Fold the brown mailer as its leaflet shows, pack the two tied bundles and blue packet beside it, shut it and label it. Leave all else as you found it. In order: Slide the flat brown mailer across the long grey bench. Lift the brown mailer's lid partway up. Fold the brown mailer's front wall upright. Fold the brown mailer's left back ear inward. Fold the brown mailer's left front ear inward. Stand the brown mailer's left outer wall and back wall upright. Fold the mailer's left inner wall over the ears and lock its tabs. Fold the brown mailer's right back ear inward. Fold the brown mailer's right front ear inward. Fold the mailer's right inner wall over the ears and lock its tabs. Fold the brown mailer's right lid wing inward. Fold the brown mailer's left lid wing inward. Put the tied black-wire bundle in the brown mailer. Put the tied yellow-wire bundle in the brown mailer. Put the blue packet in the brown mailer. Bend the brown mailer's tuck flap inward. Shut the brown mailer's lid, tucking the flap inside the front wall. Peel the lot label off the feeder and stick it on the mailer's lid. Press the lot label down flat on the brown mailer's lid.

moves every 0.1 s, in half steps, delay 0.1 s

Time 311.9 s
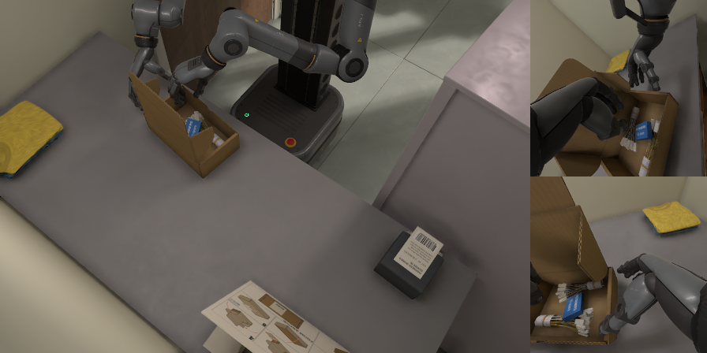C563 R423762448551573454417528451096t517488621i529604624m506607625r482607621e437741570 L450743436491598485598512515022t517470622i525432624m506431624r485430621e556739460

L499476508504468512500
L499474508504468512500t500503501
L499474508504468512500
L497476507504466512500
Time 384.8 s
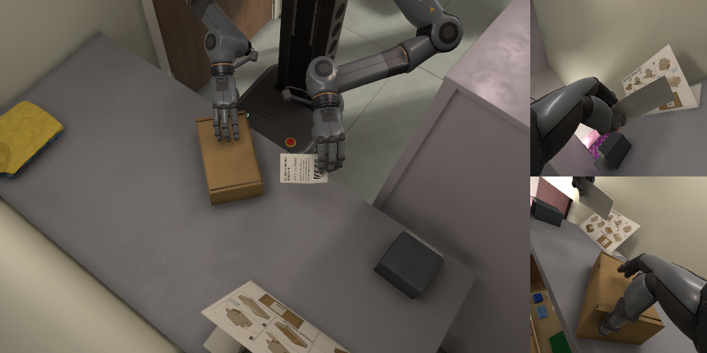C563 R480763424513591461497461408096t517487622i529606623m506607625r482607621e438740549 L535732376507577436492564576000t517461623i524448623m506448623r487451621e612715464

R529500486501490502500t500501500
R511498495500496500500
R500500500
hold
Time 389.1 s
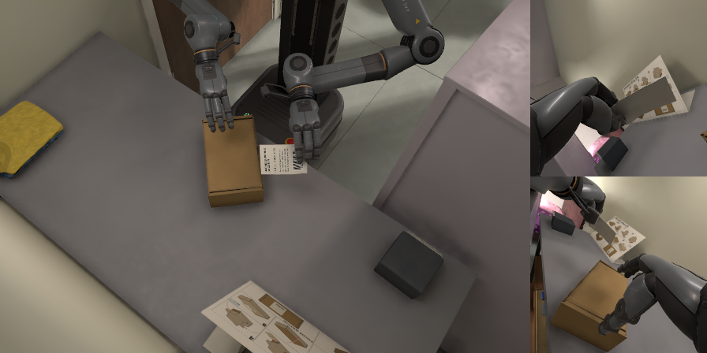C563 R472748424516593467516464408096t517487622i529606623m506607625r482607621e421726543 L522736385511568428495573568000t517461623i524448623m506448624r487451621e602724461

R441500493510468507500 L456512532489500495500
R441502493510468507500 L457512529489498495500
R440502492510470507500 L457514529491498494500
R441502493510470507500 L458514531489500495500
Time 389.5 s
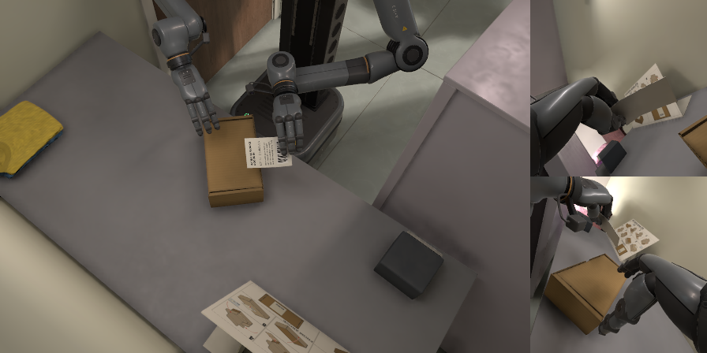C563 R460748423517596477539472412096t517487622i529606623m506607625r482607621e408707538 L513738391514561422497579562000t517461623i524448623m506448624r487451621e594730461

R442500495510468507500 L456514532489500495500e462516495
R445502495510468507500 L456514532489500495500
R448500493510468507500 L455512530489500495500
R451500494510470507500 L457512529489500495500
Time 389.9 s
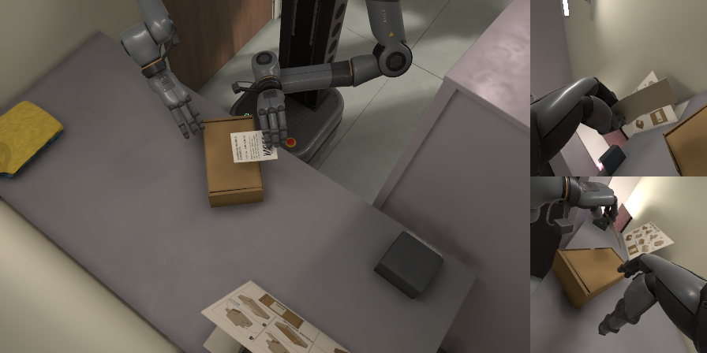C563 R447749422515598487560481422096t517487622i529606623m506607625r482607621e406696532 L503741398517554418500583555000t517461623i524448623m506448624r487451621e585734460

R470500497508480504500 L457514529489500495500
L458514531489500495500
L458514531491500494500
L463516527492498496500
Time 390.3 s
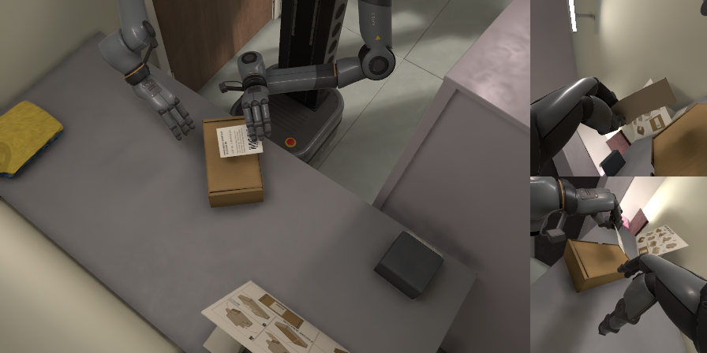C563 R441749421514599495571486431096t517487622i529606623m506607625r482607621e409695527 L494744404519547414503588548000t517461623i524448623m506448624r487451621e575737461

L474524519493500497500
L487528509497500500500
R500500500 L498532504e494502502
L501534502
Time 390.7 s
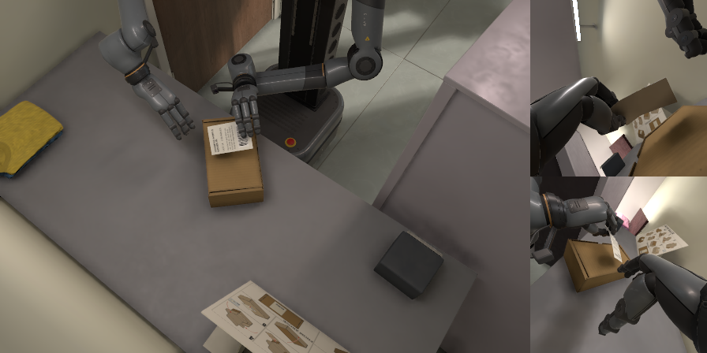C563 R441749421514599495571486431096t517487622i529606623m506607625r482607621e409695527 L488748408520542411505590544000t517461623i524448623m506448624r487451621e569740463

L500536500
L500536503
L500536503
L501534502
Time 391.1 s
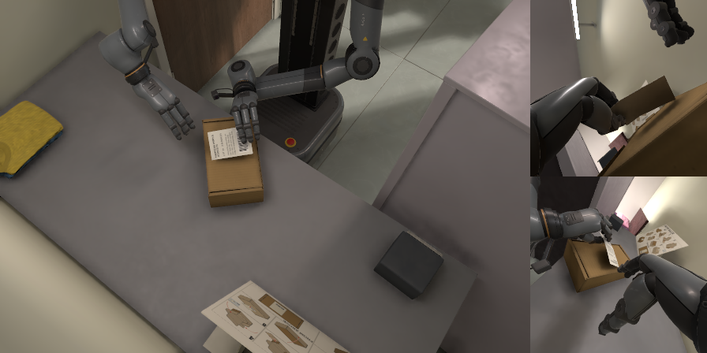C563 R441749421514599495571486431096t517487622i529606623m506607625r482607621e409695527 L488756408520542412505590544000t517461623i524448623m506448624r487451621e567740464

L500520500
L500506500
hold
hold
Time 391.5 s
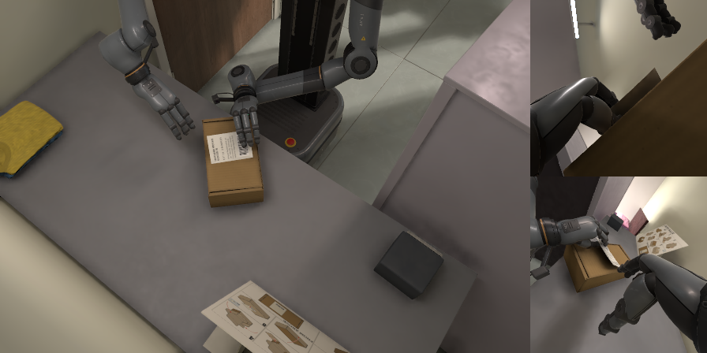C563 R441749421514599495571486431096t517487622i529606623m506607625r482607621e409695527 L488760409520542412505590544000t517461623i524448623m506448624r487451621e566741466

hold
hold
hold
R525504497 L502500503500510500500
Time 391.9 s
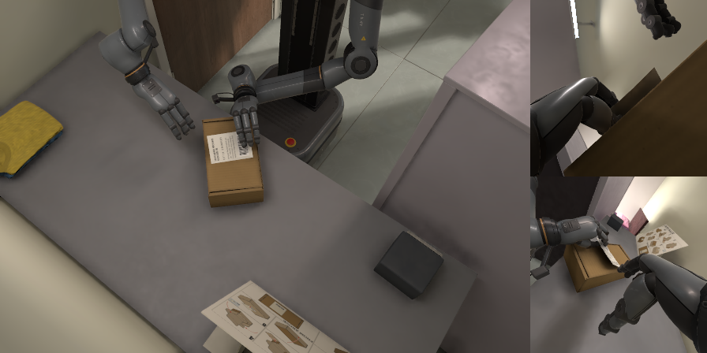C563 R441749421514599495571486431096t517487622i529606623m506607625r482607621e409695527 L488760409520542412505590544000t517461623i524448623m506448624r487451621e567741466

R547508493e506500491 L506500505500516500500
R557508491e508500487 L508500504500512500500
R553508491498500501500e508500487 L504500502
R534506495
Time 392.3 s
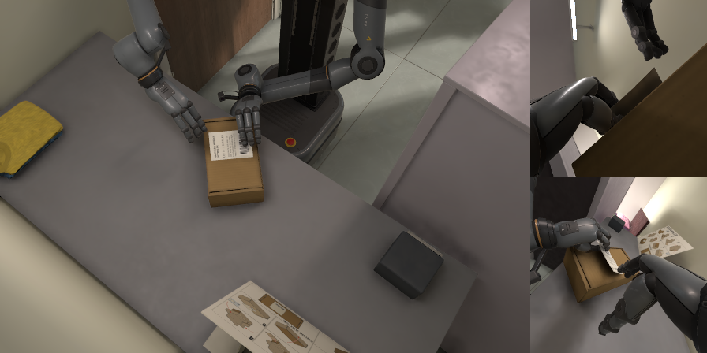C563 R450750420513599495571487431096t517487622i529606623m506607625r482607621e410695525 L489760409513542410508590544000t517461623i524448623m506448624r487451621e571740465

R510502500499500498500
hold
Lt502493498i500505499m500505498
hold
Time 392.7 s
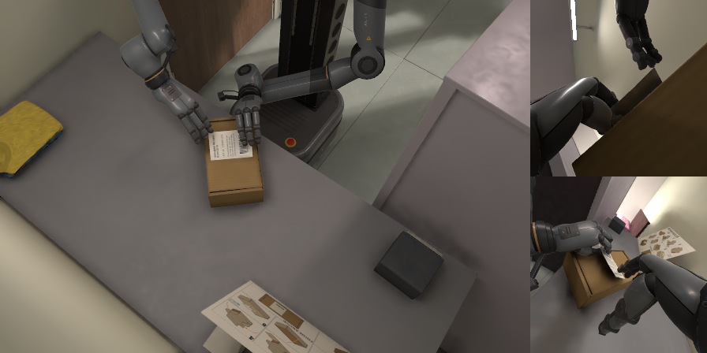C563 R453751420514599494571486431096t517487622i529606623m506607625r482607621e410695524 L489760409513542410508590544000t517461623i524448624m506448624r487451621e571740465

hold
hold
hold
Lt501491498r500501500
hold
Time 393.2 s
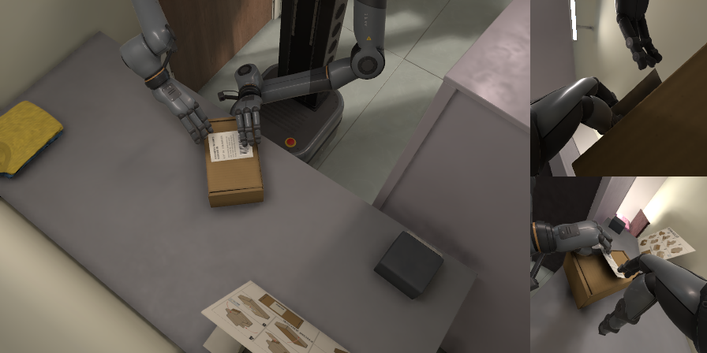C563 R453751420514599494571486431096t517487622i529606623m506607625r482607621e410695524 L489760409513542410508590544000t517461623i524448624m506449624r487451621e571740465

R510504497
R537516493 L501502504500502500500
R556528492 L501502504500504500500t501492497i500506497m500505497
R541530495
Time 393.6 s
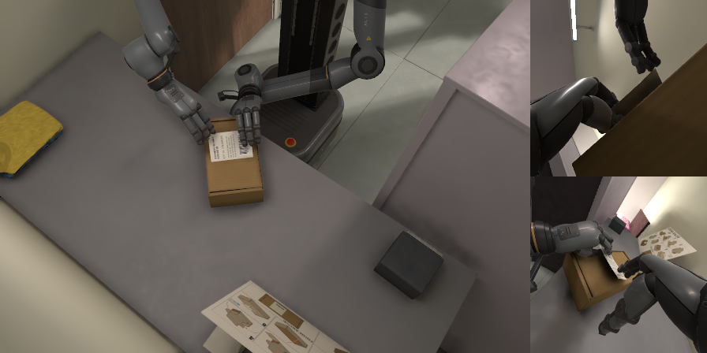C563 R457753419514599494571486431096t517487622i529606623m506607625r482607621e413697522 L489761410512542410508590544000t517460623i524447624m506448624r487452621e572740465

R516528498
R500528500
R498530501
R498530501
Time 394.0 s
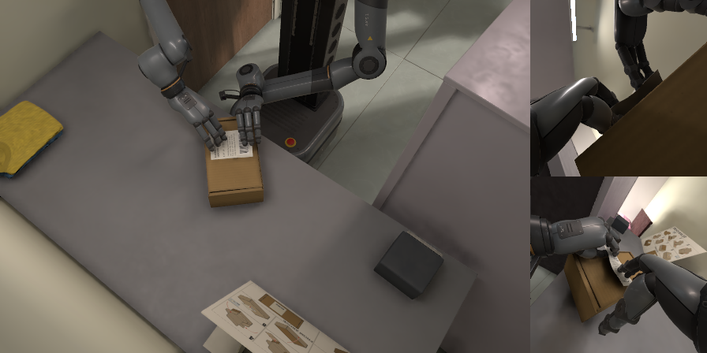C563 R461759418514599494571486431096t517487622i529606623m506607625r482607621e414699521 L489761410512542410509590543000t517460623i524447624m506448624r487452621e572740465

R501526502
R500516500
hold
R500512500m500498501
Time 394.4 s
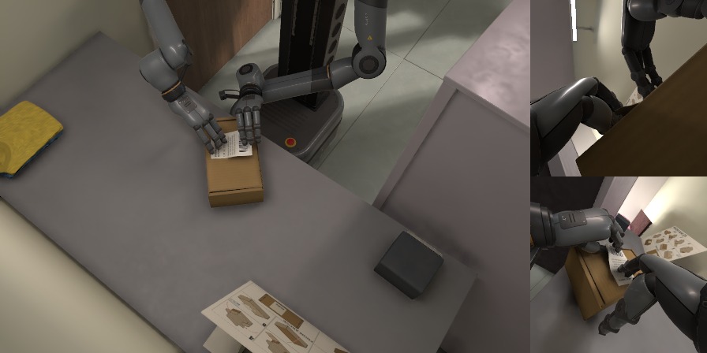C563 R461762418515599493571484431096t517487622i529606623m506609624r482607621e415701521 L489760410512542410509590543000t517461623i524448624m506449624r487452621e572740465

Rm500497501
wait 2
Rt500499500m500497502
Rm500496502
hold
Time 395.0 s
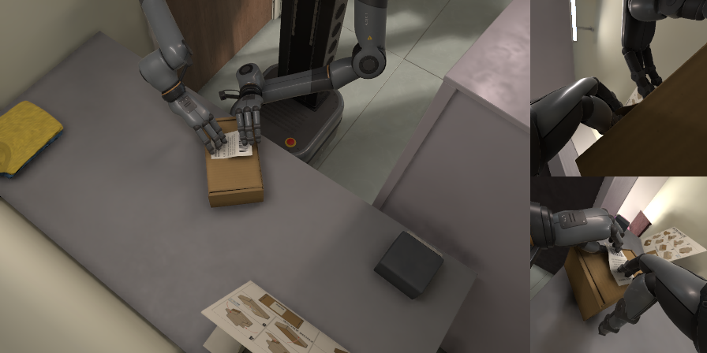C563 R461762418515599492571484431096t517487622i529606623m506609624r482607621e415702521 L489760410512542410509590543000t517462623i524448624m506449624r487452621e572740465

Li500505498m500504498
Rm500496502 L499498498502502496500t500496499i500502499m500502499
R498512501505500504500 L496494495503504488500t500501500i500499500m500499500
Rm500495502 L495492494505506484500i500499500r500499500
L495492494505508484500t500502500i500498500m500498500r500498500
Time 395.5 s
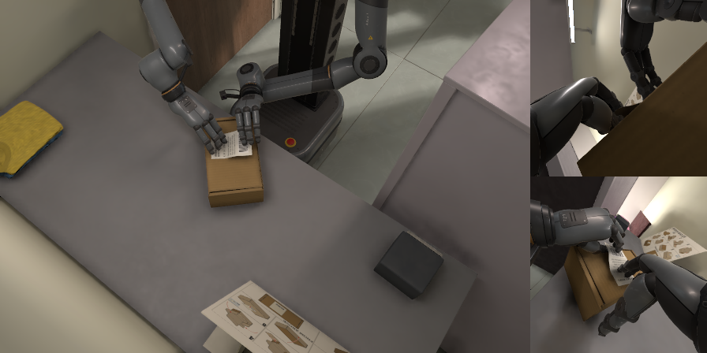C563 R461762418515599492571483431096t517487622i529606623m506608625r482607621e415702522 L488759410512543410515588544000t517462624i524447624m506448624r487452621e573739463

L495496494505510479500t500502500i500498500m500497500r500497500
L493500493506512474500t500504500i500496500m500496500r500495500
Rm500494501 L491500494508514470500t500511500i501490501m500488501r499487500
L494500495507516468500t500513500i501489501m500488501
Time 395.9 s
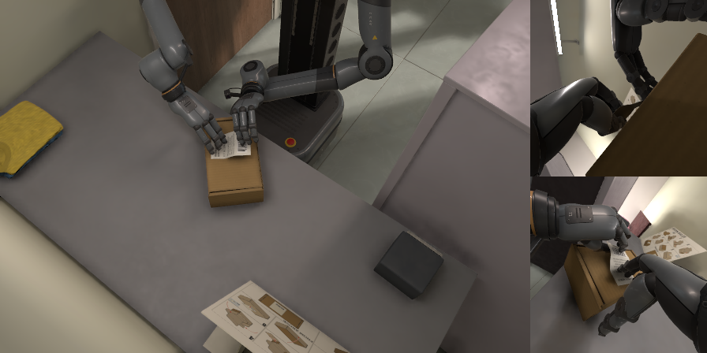C563 R461762418515599492571483431096t517487622i529606623m506608625r482607621e415702521 L487758409513544411530584546003t517465623i524445624m506445624r487449620e576737461

L495500496507518468500t501512500r499487501e524476475
L495502496507518468500t501508499
Rm500494501 L493502497507516468500
L494504499507516468500i500499500r500498500
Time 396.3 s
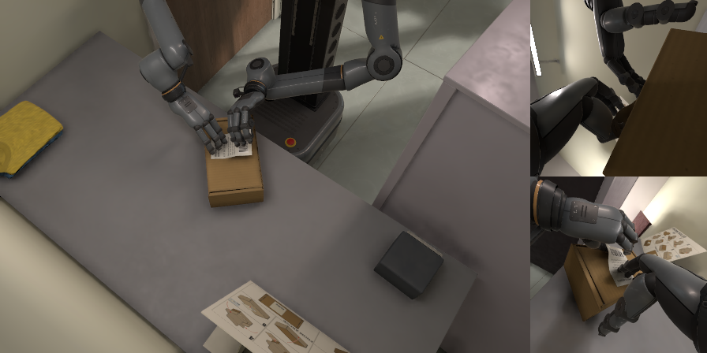C563 R461762418515599492571484431096t517487622i529606623m506608624r482607621e415702521 L486758408512545412554571544028t517478623i525434625m506433625r486435621e581733457

L497506502507516468500t500500501
Rm500494502 L498506501507516468500t500499501
L500504500508518470500t499498501
Rm500493502 L500506500508518470500t499497500
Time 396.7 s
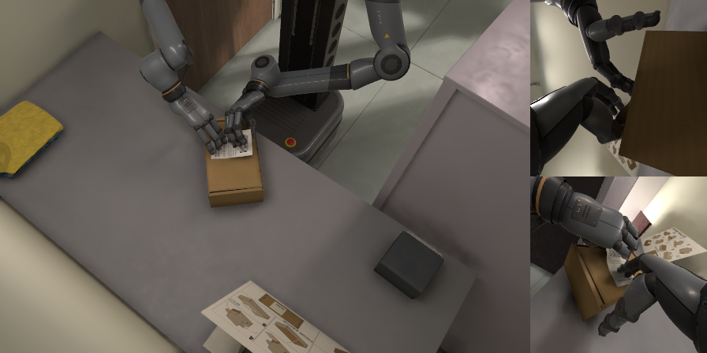C563 R461762418515599492571484432096t517487622i529606623m506608624r482607621e415702521 L485759409513546412575554539029t518479623i525433625m506433625r486433621e585729454

L501506502505516469500t499497500
L501506502504516468500
L506506501504516472500t500497500e513472481
L511506502504514478500t500498500
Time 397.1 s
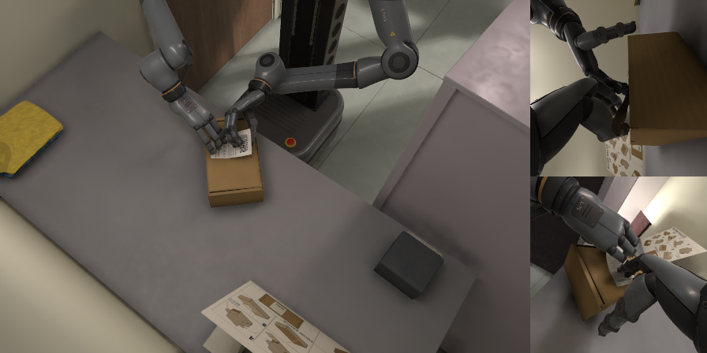C563 R461762418515599492571484431096t517487622i529606623m506608624r482607621e415702521 L486761409513547412589533531026t517476623i525433625m506433625r486433621e588724450

L521504502504510482500
Rm500492502 L527502503502506486500
L521500502501504492500
hold
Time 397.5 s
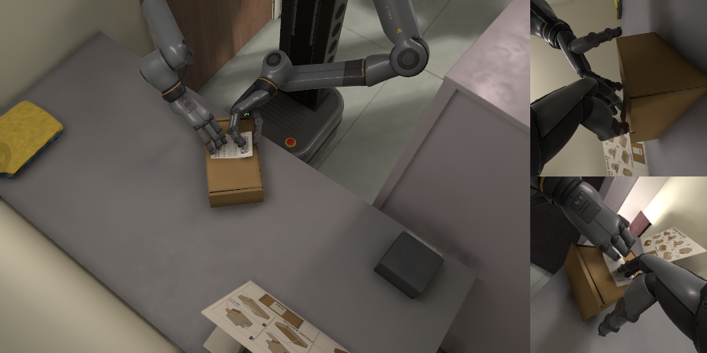C563 R461762418515599492571484431096t517487622i529606623m506608624r482607621e415702521 L490761410512547412595519523024t517474623i525433625m506433625r486433621e593718448

hold
hold
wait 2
Rm500492502
hold
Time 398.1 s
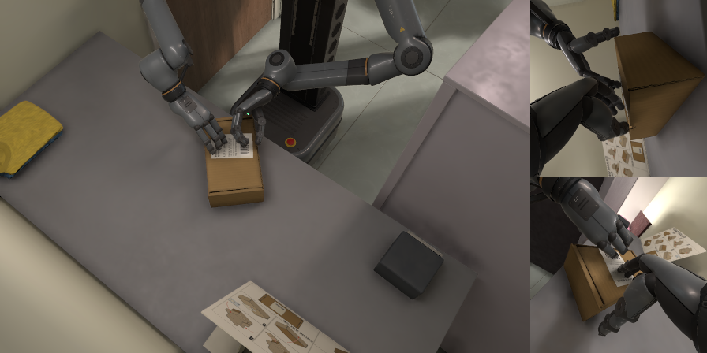C563 R461762418515599492571484432096t517486622i529606623m506607625r482607621e415702521 L491761410512547413596518523024t517474623i525433625m506433625r486433621e594717448

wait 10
Rm500491502
hold
hold
hold
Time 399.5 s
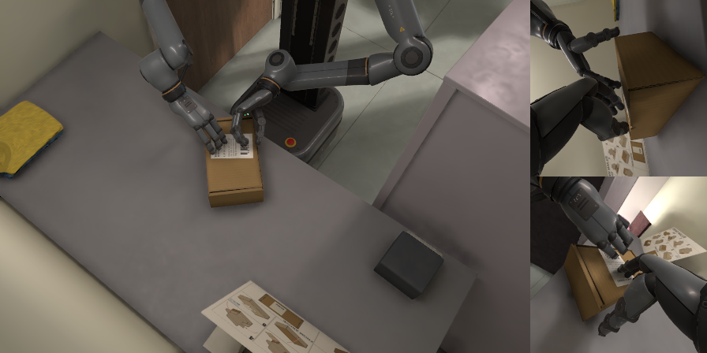C563 R461762418515599492571483432096t517486622i529606623m506607625r482607621e415702521 L491761410512547413596518523024t517474623i525433625m506433625r486433621e594717448

hold
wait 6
R498504504 L504466499506494508500
R497492502 L508436501512490513500
R497484502m500492501e495480496 L507446503521490509500
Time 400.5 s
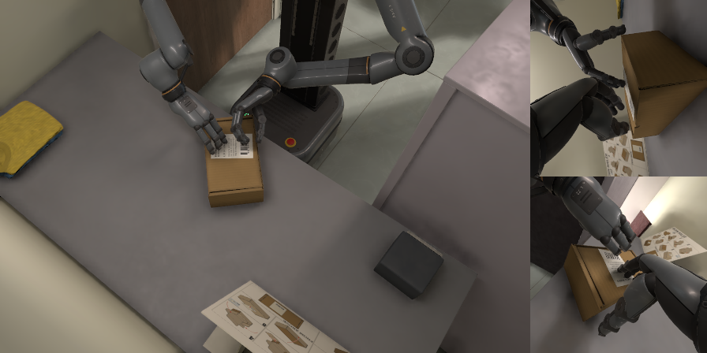C563 R461762418515599492571484431096t517486622i529606623m506606625r482607621e415702522 L491757410512550414594521526024t517474623i525433625m506433625r486433621e594717448

R498478504 L503472500530490503500
R500478510501506502500m500504499 L500484500533490501500
R502484520500514500500m500507499 L501488502534492500500e497484485
R507492537499522498500m500507499 L502488503534492500500e498482484
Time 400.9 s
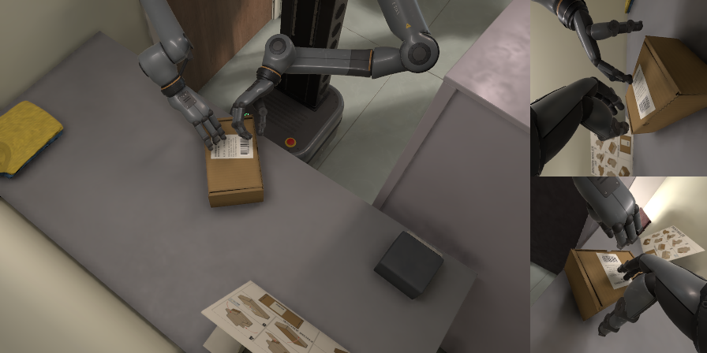C563 R461758420513599493569486429096t517487622i529606623m506601626r482607621e413698522 L492751411516568428592517537024t517474623i525433625m506433625r486433621e596714447

R512498551499530498500 L502488503534492500500e496484488
R517498557498532497500 L502488503534492500500e495486489
R519498558498532497500 L502488503536490501500e495486489
R518502556498532497500 L501490502536490501500
